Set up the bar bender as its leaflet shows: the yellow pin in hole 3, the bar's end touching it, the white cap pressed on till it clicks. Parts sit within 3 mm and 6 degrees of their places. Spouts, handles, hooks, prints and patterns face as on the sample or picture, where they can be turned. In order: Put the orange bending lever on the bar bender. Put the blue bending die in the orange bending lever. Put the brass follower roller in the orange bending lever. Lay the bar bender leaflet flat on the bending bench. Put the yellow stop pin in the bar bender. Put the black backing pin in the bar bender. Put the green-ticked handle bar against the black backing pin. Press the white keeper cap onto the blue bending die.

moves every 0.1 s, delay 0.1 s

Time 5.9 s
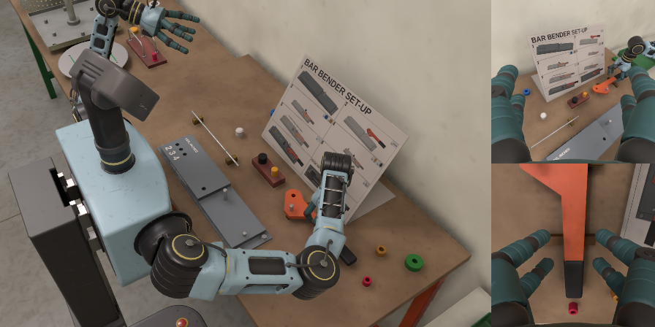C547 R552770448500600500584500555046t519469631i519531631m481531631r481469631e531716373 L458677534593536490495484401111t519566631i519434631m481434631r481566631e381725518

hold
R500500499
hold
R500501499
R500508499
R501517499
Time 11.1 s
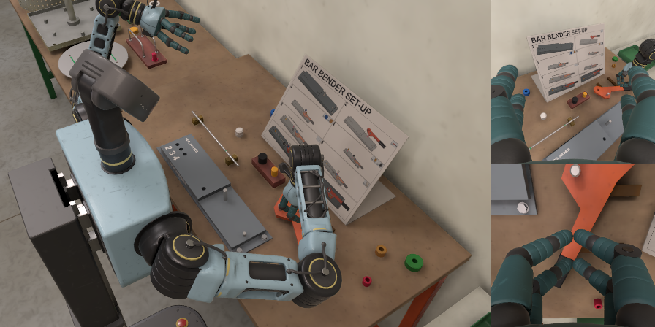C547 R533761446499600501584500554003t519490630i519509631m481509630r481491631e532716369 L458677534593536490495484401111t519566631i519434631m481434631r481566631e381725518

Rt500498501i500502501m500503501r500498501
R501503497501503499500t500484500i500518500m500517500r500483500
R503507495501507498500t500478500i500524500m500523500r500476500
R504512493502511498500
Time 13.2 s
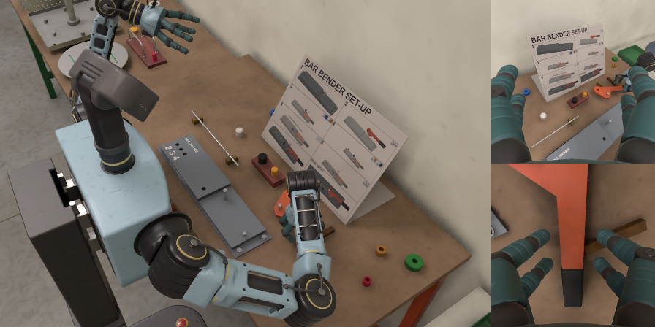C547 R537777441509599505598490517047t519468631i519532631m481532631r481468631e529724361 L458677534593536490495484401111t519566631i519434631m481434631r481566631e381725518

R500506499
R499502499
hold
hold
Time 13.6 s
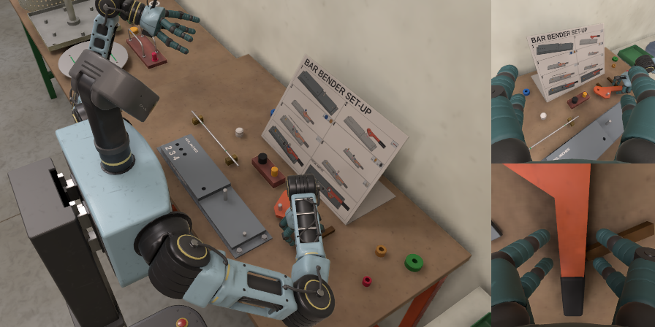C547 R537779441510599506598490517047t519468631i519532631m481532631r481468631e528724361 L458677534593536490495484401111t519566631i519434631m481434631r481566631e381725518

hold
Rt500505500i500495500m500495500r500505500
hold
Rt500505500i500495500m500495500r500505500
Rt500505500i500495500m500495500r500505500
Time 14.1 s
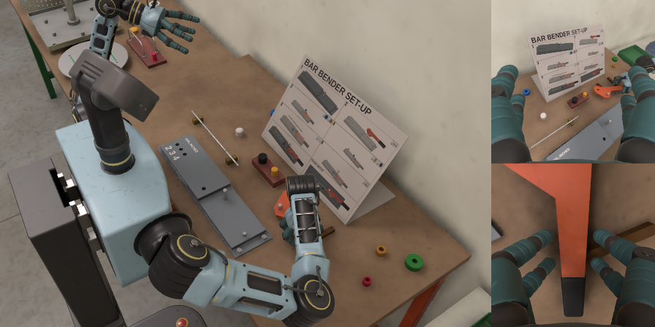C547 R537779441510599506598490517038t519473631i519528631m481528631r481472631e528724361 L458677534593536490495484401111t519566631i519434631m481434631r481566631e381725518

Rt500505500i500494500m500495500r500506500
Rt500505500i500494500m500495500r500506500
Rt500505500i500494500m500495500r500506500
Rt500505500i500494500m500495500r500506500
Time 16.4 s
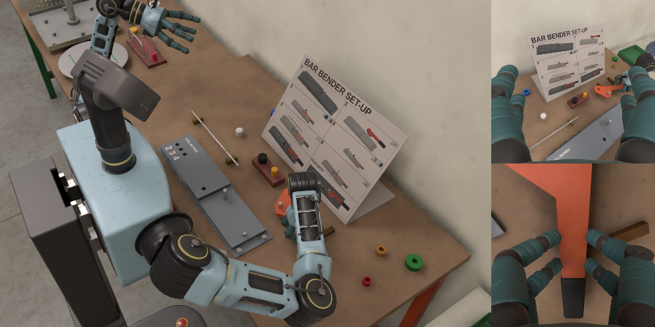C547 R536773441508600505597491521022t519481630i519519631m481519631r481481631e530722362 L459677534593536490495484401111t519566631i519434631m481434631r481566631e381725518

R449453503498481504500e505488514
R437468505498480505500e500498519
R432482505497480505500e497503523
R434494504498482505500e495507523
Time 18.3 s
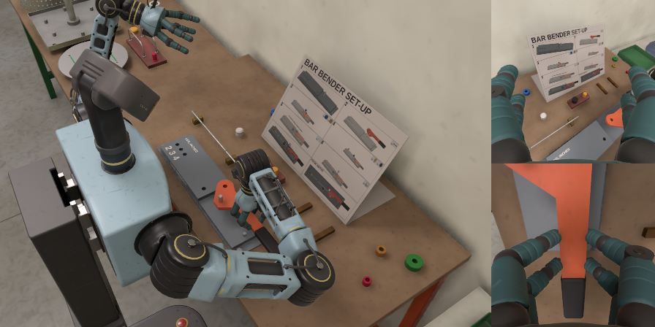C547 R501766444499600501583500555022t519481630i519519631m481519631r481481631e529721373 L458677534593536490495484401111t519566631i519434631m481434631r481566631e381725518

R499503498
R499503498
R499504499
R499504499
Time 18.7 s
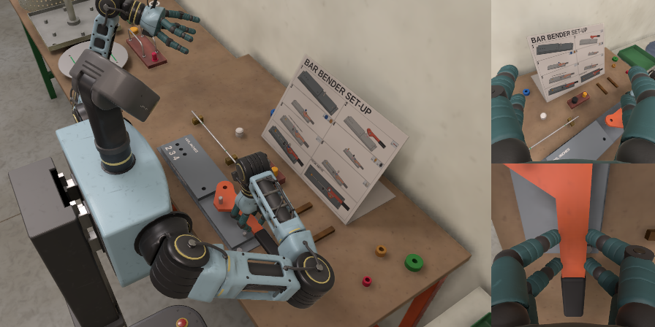C547 R501768444499600502583500556022t519481630i519519631m481519631r481481631e529722372 L458677534593536490495484401111t519566631i519434631m481434631r481566631e381725518

R499504499
R499503499
R499504499t500532482i500454465
R499504499
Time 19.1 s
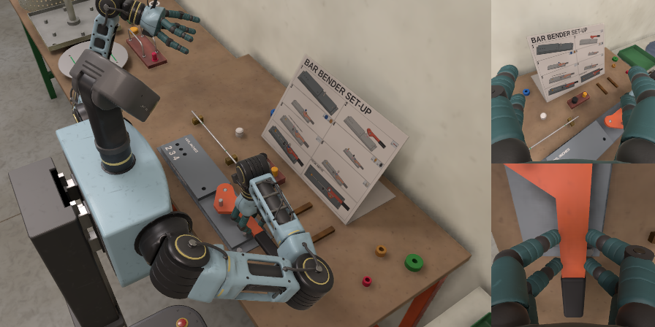C547 R501770444499600502583500556022t519481630i519519631m481519631r481481631e529723372 L458677534593536490495484401111t519566631i519434631m481434631r481566631e381725518

R499504499
R499504499
R499504499
R499504499
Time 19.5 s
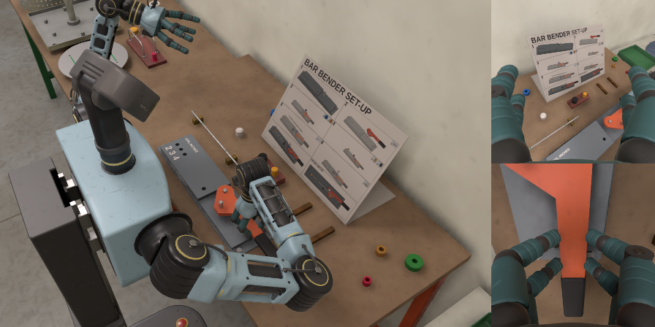C547 R501773444499600502583500556022t519481630i519519631m481519631r481481631e528724372 L458677534593536490495484401111t519566631i519434631m481434631r481566631e381725518

R499504499
R499504499
R499504499
R499503499499500500500
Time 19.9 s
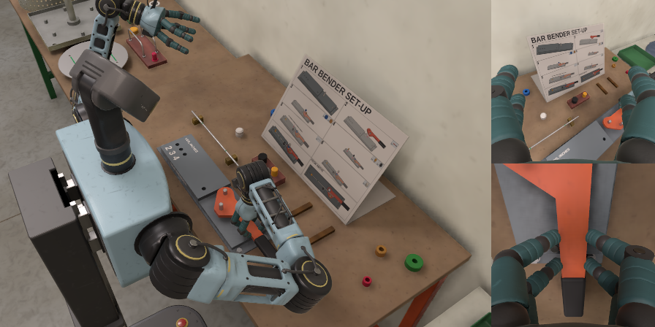C547 R501775444499600502583500555022t519481630i519519631m481519631r481481631e528724371 L458677534593536490495484401111t519566631i519434631m481434631r481566631e381725518

R499503499499500499500
hold
hold
R499497499
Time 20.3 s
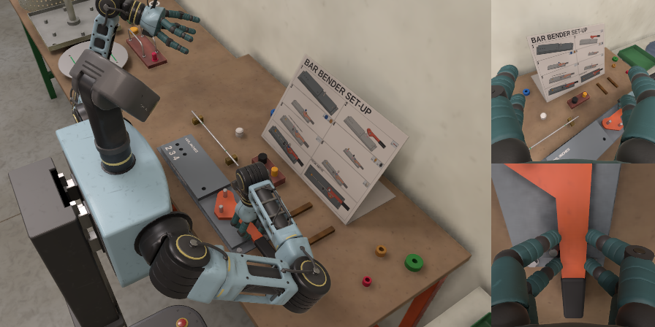C547 R501777444500600501583500555022t519481630i519519631m481519631r481481631e527725372 L458677534593536490495484401111t519566631i519434631m481434631r481566631e381725518

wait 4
R498497499t500531483m500455466
hold
hold
R499500499500500500500t500517493i500472487m500473487r500527487 L504506501t500488500i500512500m500512500r500488500
Rt500499500i500499500m500501500r500501500 L509514505501499501500
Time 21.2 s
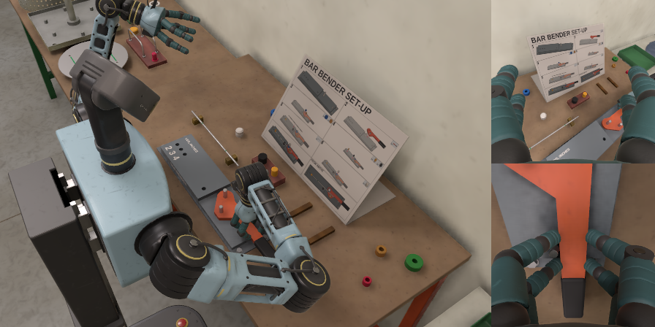C547 R501777444500600500583500555022t519481630i519520631m481519631r481481631e527725372 L459677534593536490495484401110t519563632i519436631m481436631r481564631e381725518

Rt500498500i500502500m500502500r500498500 L518526511501498502500t500489500i500511500m500511500r500489500
R499499499t500496500i500504500m500504500r500496500 L527537516502496503500t500489500i500511500m500511500r500489500
R499492499t500491500i500509499m500509500r500490500 L534545520502496503500t500489500i500511500m500511500r500489500
R502482498501501500500t500490501i500510500m500509500r500490500 L537550522503495503500t500489500i500511500m500511500r500489500
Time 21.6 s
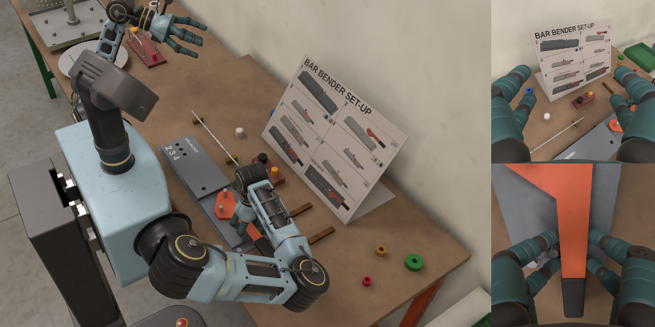C547 R501777444500600500583500555033t519475630i519525631m481525631r481476631e527725372 L466687539592539493498485401079t519547631i519451632m481451632r481549632e381729516

R516473496505505500500t500494501i500506500m500506500r500493500 L538553523503495503500t500489500i500510500m500510500r500490500
R533470493511511501500r500497500 L539554523503495503500t500489500i500511500m500511500r500489500
R551474490516517501500e509486452 L539555522503495504500t500496500i500510500m500510500r500490500
R563481488520521501500e505487441 L540555523503494504500t500496500i500504500m500504500r500496500
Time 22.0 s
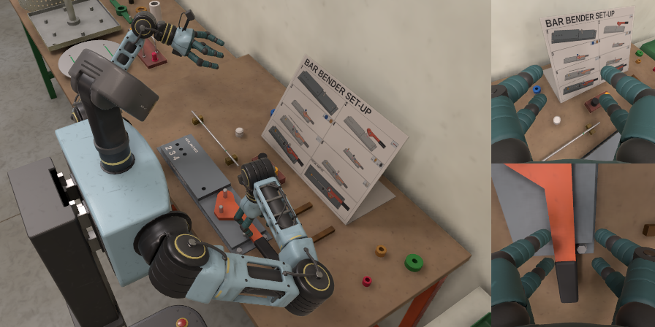C547 R509768443500600509588496547045t519469631i519531631m481530631r481469631e530722365 L478704547591542498503488401055t519535631i519463632m481463632r481537632e382732514

R569488487523523500500e500488438 L539555523503494504500t500499499
R572493486524524500500 L539555524503494504500t500492498i500509498m500509498r500491498
R573495486524524499500 L539555524504495504500t500499500i500501500m500501500r500499500
R573496485524524500500 L539555525504495504500t500493499i500511498m500511498r500489498
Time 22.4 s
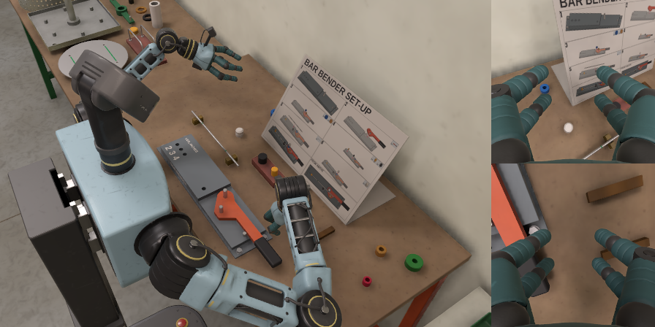C547 R531765440504594533597488521045t519469631i519531631m481530631r481469631e529718346 L491722554589546504509490401045t519530630i519469631m481469631r481531631e386733515

R573497485524524500500 L539555524504495503500t500503501i500498500m500498500r500502500
R573498484525525500500 L539555524503494503500e533509502
R573499484525525499500 L539555524503494503500e538511500
R572500483525525499500 L539555524503494504500e543511498
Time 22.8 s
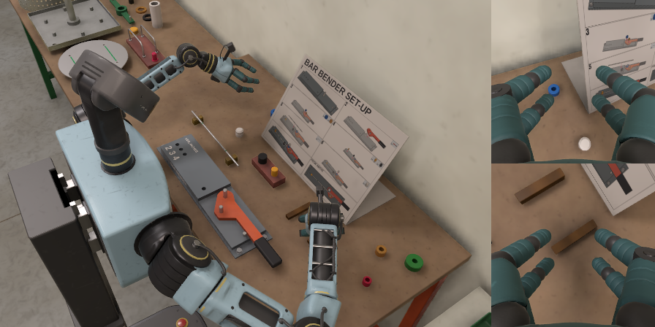C547 R555764437516583554599487491045t519469631i519531631m481530631r481469631e525717333 L504739563587548510515494401048t519533631i519468631m481468631r481532631e395735516

R572501483524525499500 L539556523503495504500
R571503484524525500500 L537556522503495504500
R568507484524524500500 L533555520503495503500
R561512486522522500500 L528552517503495503500
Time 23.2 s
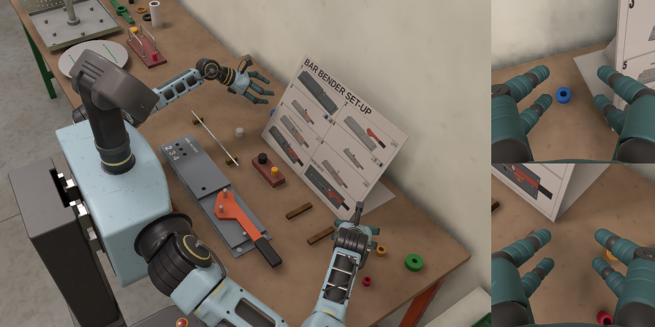C547 R578765432532567567593493463045t519469631i519531631m481530631r481469631e522718329 L516757570584552515520497402049t519533631i519467631m481467631r481533631e409737515

R546516489517517499500 L520542512
R530517492511512499500 L512531507502497502500
R515513496 L505519503
R506508498
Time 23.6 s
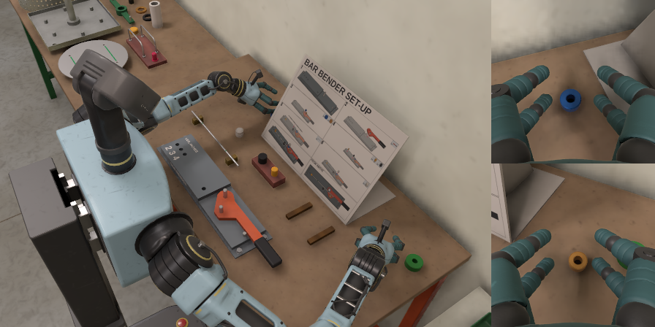C547 R590769429543556571586500449045t519469631i519531631m481530631r481469631e521722331 L521769573583553519523500403049t519533631i519467631m481467631r481533631e416738514

hold
hold
hold
hold
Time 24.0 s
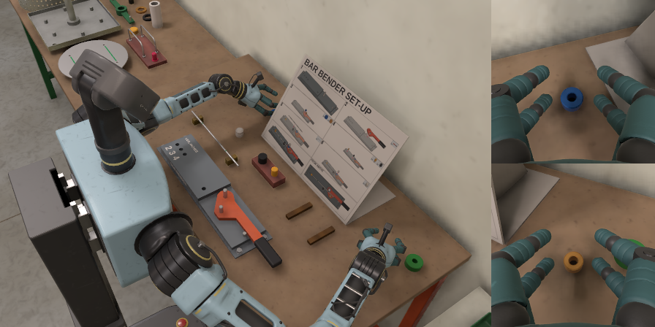C547 R591770429543556571585500448045t519469631i519531631m481530631r481469631e521722331 L521770574582553520523500403049t519533631i519467631m481467631r481533631e417738514

hold
hold
R498499500 L499498499
R498499501 L498498499
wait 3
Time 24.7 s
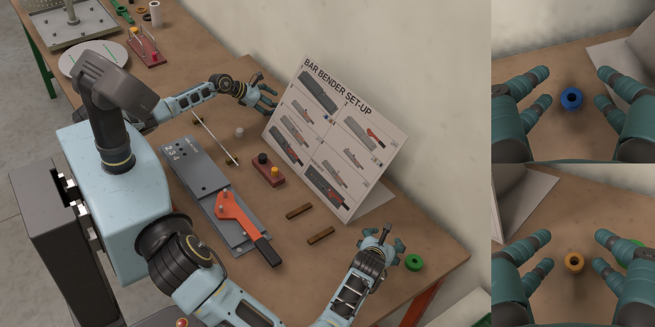C547 R591770429543556571585500448045t519469631i519531631m481530631r481469631e521722331 L521770574582553520523500403049t519533631i519467631m481467631r481533631e416738514

L499499499
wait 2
L503508500
L507516502
L509521502
L509520502
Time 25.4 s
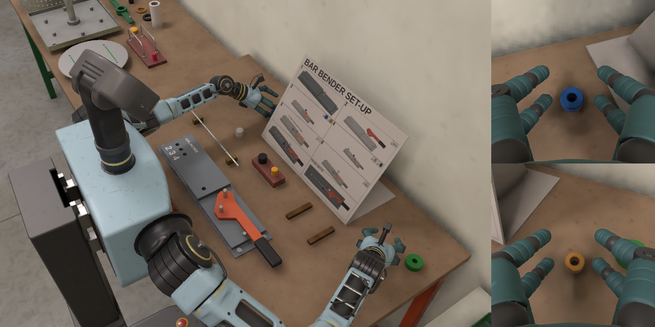C547 R591770429543556571585500448045t519469631i519531631m481530631r481469631e521722331 L523774574582553520523500403049t519533631i519467631m481467631r481533631e419738513

L505514501
hold
L500502500
hold
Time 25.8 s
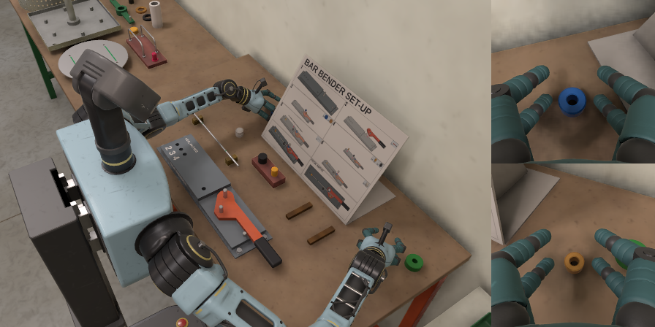C547 R591770429543556571585500448045t519469631i519531631m481530631r481469631e521722331 L524777575582553520523500403049t519533631i519467631m481467631r481533631e422738513

hold
hold
Lm500509500r500491500
Lm500510502r500490502
Lm500519496r500481496
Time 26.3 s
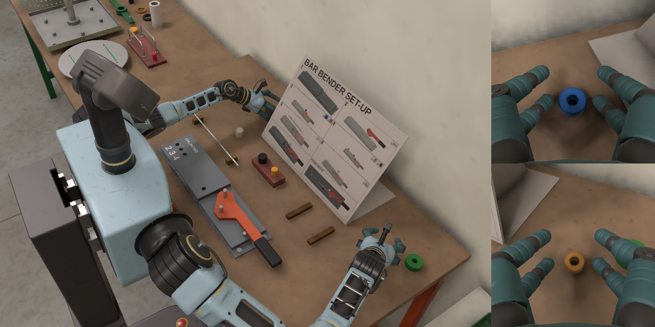C547 R591770429543556571585500448045t519469631i519531631m481530631r481469631e521722331 L524778575582553520523500403049t519533631i519467631m481473631r481527631e423738513

Lm500519495r500481495
Lm500519494r500481494
Lm500519493r500481493
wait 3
L499489499500502500500
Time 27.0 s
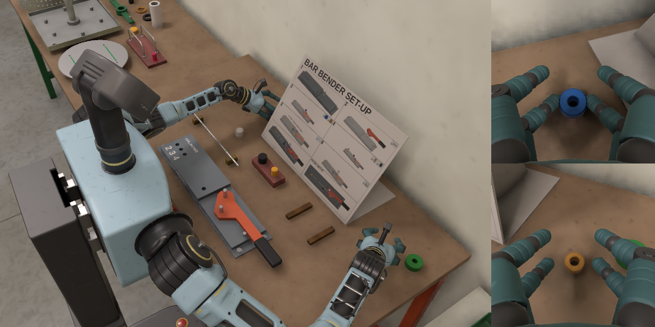C547 R591770429543556571585500448045t519469631i519531631m481530631r481469631e521722331 L524778575582553520523500403049t519533631i519467631m481478631r481522631e423738513

L498478497500504500500
L495462491500509500500e491496507
L491451482500513500500
L485450467500518499500
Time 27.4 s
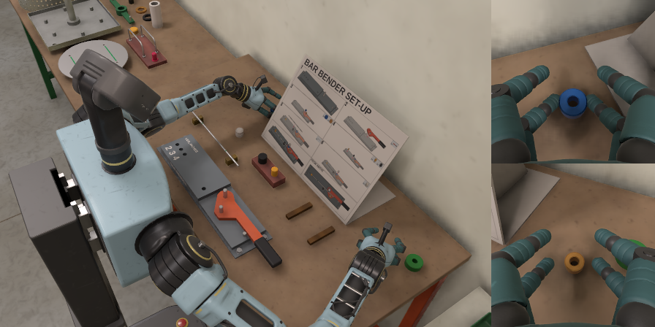C547 R591770429543556571585500448045t519469631i519531631m481530631r481469631e521722331 L524771573583553515518500402049t519533631i519467631m481478631r481522631e419737514

L480456453500520499500
L476469441500522499500
L473481433500522500500
L472490429500523500500e463507492
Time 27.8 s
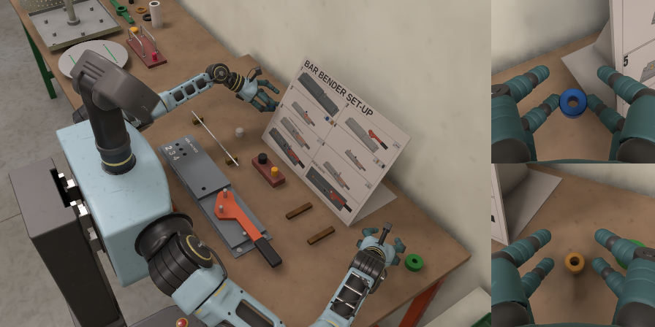C547 R591770429543556571585500448045t519469631i519531631m481530631r481469631e521723331 L518758559585553498498500400049t519533631i519467631m481478631r481522631e407738515

L471496428500523500500e466507490
L471498428500523500500
L471499428499523500500
L471499427499523500500
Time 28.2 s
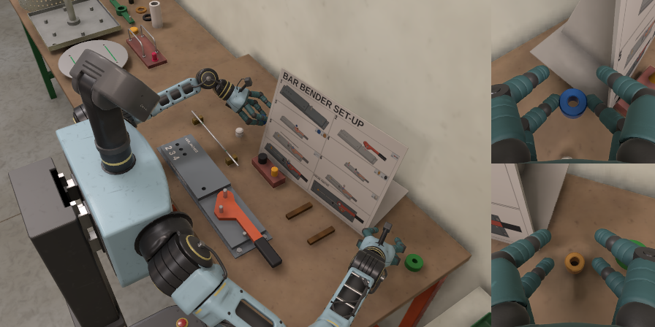C547 R591770430543556571585500448045t519469631i519531631m481530631r481469631e521722331 L509757537582553479475501403048t519532631i519467631m481478631r481522631e396740512

L471499427499523500500
L471499427499523500500
L471499428499523500500e480503490
L471499428499523500500
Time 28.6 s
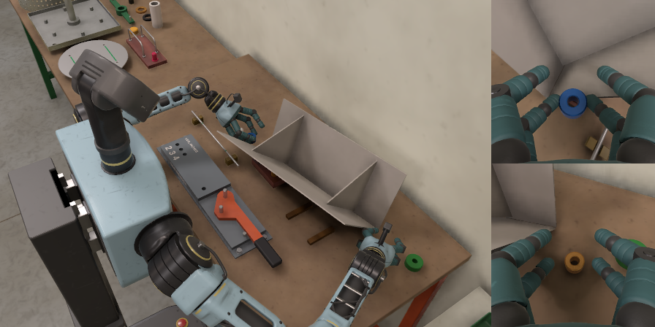C547 R591770429543556571585500448044t519470631i519531631m481530631r481469631e521722331 L500757514575553460453500412049t519533631i519467631m481478631r481522631e387740509

L471499429500523500500
L471499429500523500500
L471500429500523500500
L473502434499521500500
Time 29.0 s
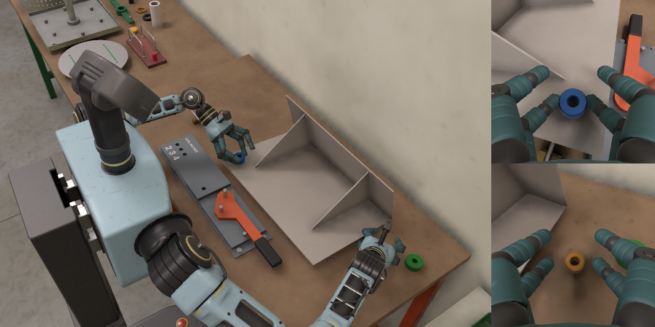C547 R591770429543556571585500448044t519470631i519531631m481530631r481469631e521723331 L491757492563554444433501426049t519533631i519467631m481478631r481522631e382740507

L476505442499518500500
L481508457499513500500
L487510472
L493508485
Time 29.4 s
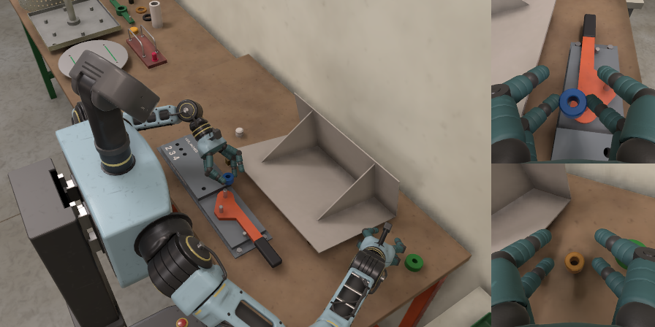C547 R591770429543556571585500448044t519470631i519531631m481530631r481469631e521723332 L484758474552553433421500439049t519533631i519467631m481478631r481522631e380740505

hold
hold
hold
hold
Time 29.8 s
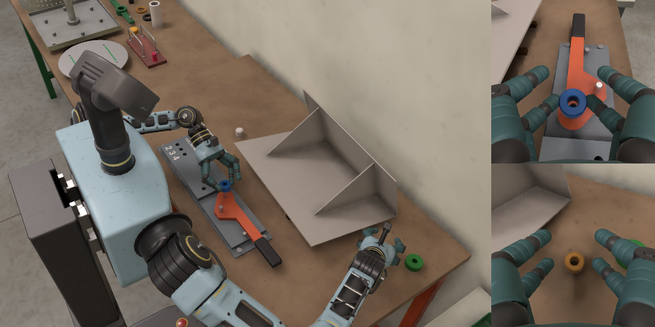C547 R591770429543556571585500448044t519470631i519531631m481530631r481469631e521723332 L483760472551553432420500440049t519533631i519467631m481478631r481522631e380741504

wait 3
L499500500
hold
hold
L499501500
L498503500
L498504500
L498505500
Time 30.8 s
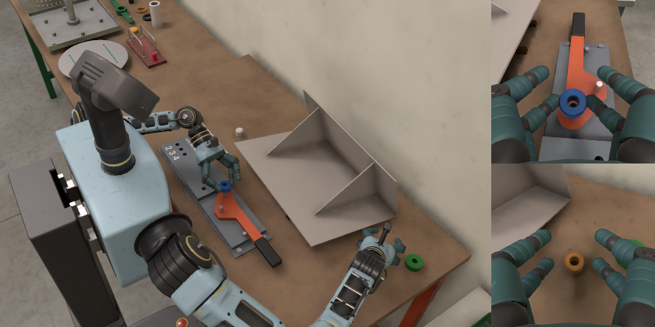C547 R591770429543556571585500448044t519470631i519531631m481530631r481469631e521723331 L483761472551553432420500440049t519533631i519467631m481478631r481522631e379741504

L499506500
L499507500
L499507500
L499506500
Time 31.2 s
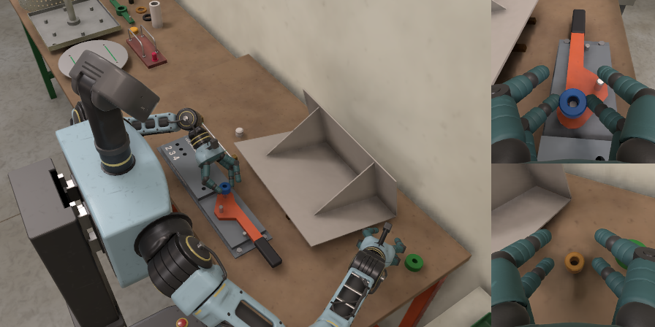C547 R591770429543556571585500448044t519470631i519531631m481530631r481469631e521723331 L483763472551553432420500440049t519533631i519467631m481478631r481522631e379741504

L499506500
L499506500
L499506500
L499506500
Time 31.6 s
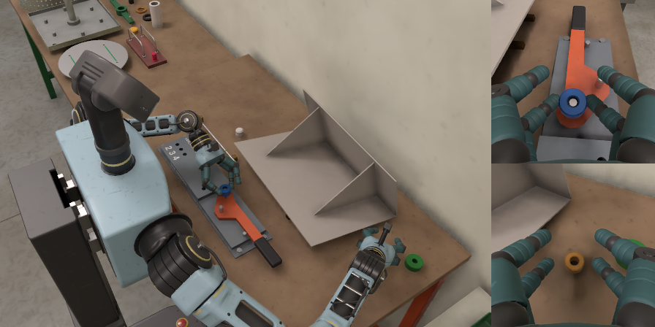C547 R591770429543556571585500448044t519470631i519531631m481530631r481469631e521723332 L483765472551553432420500440049t519533631i519467631m481478631r481522631e379741503

L499506500
L499506500
L499506500e500504495
L498506500
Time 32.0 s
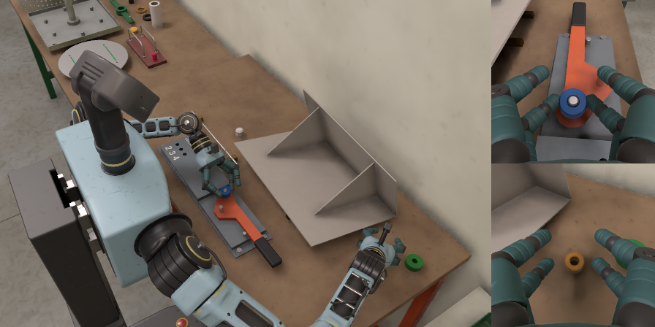C547 R591770429543556571585500448044t519470631i519531631m481530631r481469631e521723332 L483767472551553432420500440049t519533631i519467631m481478631r481522631e379742502

L498507500
L499507500
L499505500
L499503500
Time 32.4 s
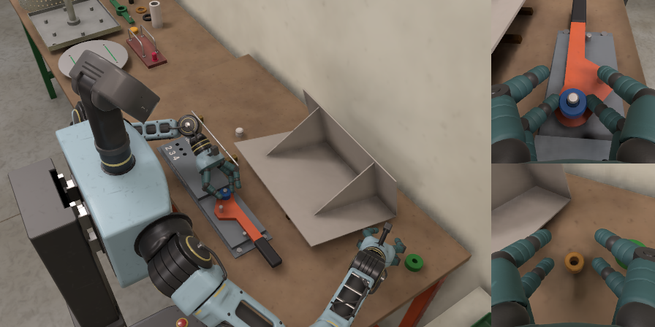C547 R591770429543556571585500448044t519470631i519531631m481530631r481469631e521723332 L483770472551553432420500440049t519533631i519467631m481478631r481522631e379743501

hold
hold
R501508503 Lm500514495r500486495
R504516506 Lm500505499r500495499
R505521507 Lt500498500i500502500m500501500r500499500
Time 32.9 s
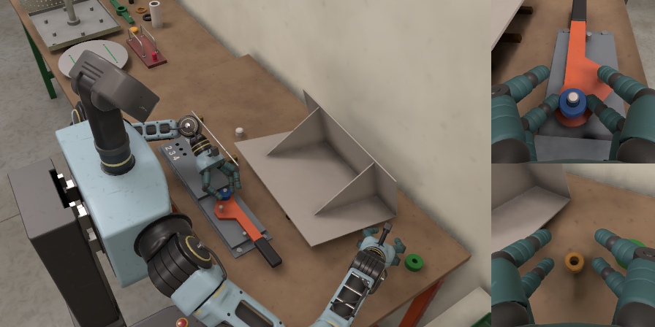C547 R591771430543556571585500448044t519470631i519531631m481530631r481469631e521724333 L483770472551553432420500440049t519533631i519467631m481478631r481522631e379743501

R504520507 L499499500t500497500i500504500m500501500r500499500
R503513504 L499491500t500497500r500499500
R501507502 L501481501500499500500
L511470509500496500500
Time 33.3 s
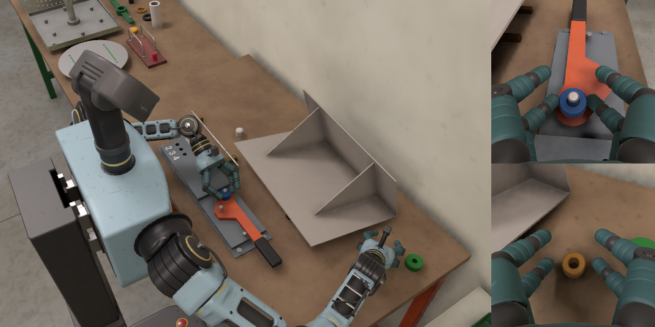C547 R593777432543556571585500448044t519470631i519531631m481530631r481469631e521726336 L483769472551553432420500440044t519530631i519470631m481477631r481524631e379742502

L523465518501492501500r500497499
L538469529502488501500
L549478537502486502500m500493500r500505500
L555487541502484502500r500507500e547506512
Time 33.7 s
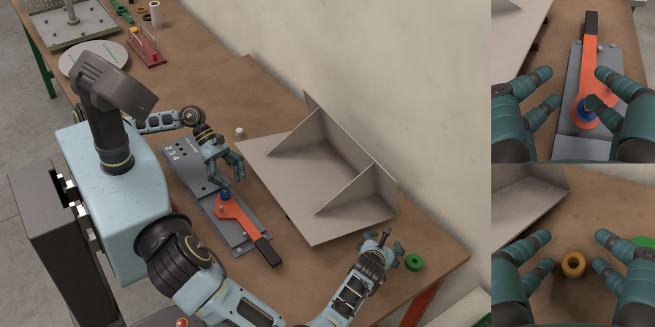C547 R593778432543556571585500448044t519470631i519531631m481530631r481469631e521726337 L491759478555555437425500434043t519530631i519471631m481478631r481522631e387742507

L557493543502484502500e549506508
L555500542503484502500e548505505
L551507538503485502500
L540513529502488501500
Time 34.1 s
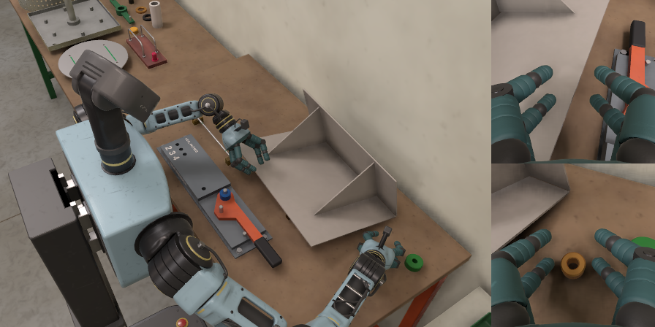C547 R593778432543556571585500448044t519470631i519531631m481530631r481469631e521726336 L509758492563558448437499422042t519530631i519471631m481471631r481529631e402744509

L527516520502491501500
L514513511
L505508504501497500500
hold
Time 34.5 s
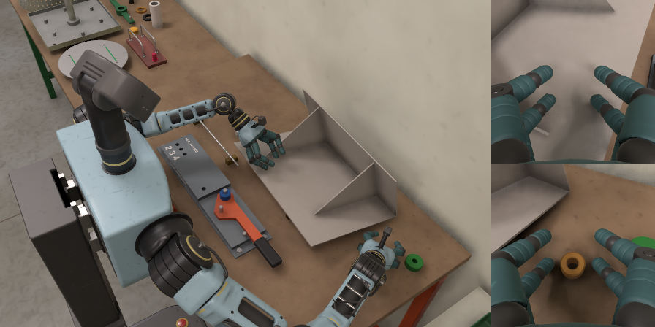C547 R593778432543556571585500448044t519470631i519531631m481530631r481469631e521726336 L518762498567559455444500417042t519530631i519471631m481471631r481529631e408745508

hold
R499499500 L499500500
hold
Rm500492500r500508500
Rm500488501r500512501
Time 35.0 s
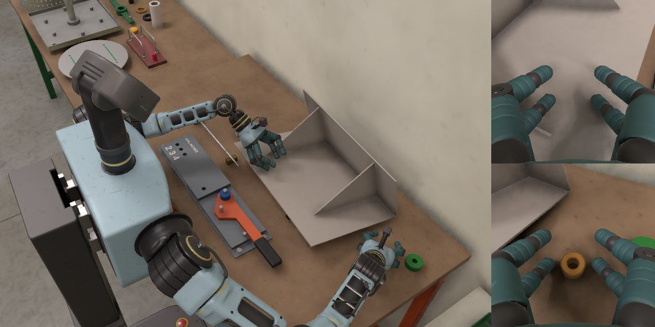C547 R593778432543556571585500448044t519470631i519531631m481529631r481471631e521726336 L519763498567559456445500416042t519530631i519471631m481471631r481529631e408745508

Rm500481495r500519495
Rm500481494r500519494
Rm500481493r500519493
Rm500482493r500519493
